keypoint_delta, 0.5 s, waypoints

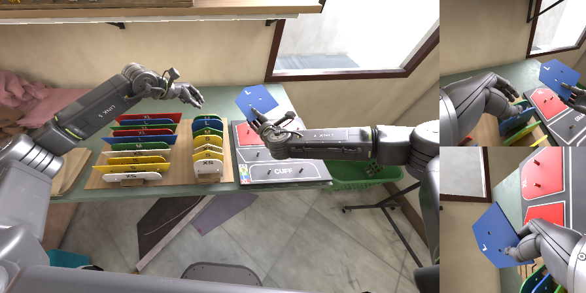R 126 415 503, -55 -16 82, 45 77 45, 0, tips 15 34 104, 18 45 106, 5 43 104, -10 38 102, -23 40 92. L -70 364 480, 66 74 -10, -5 -9 -99, 14, tips 13 -26 105, 20 -53 106, 6 -52 106, -8 -34 55, -18 -33 50. Base. Head 4 51. Camera 582, 0 78 63, 100 0 0

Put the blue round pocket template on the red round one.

R468499481564567541561573522t501534479i496473485m499493496r501495497l500501500 L519520485452540526444534535t500500500i500500500m500500500r500500500l500500499 B500500500 E501500
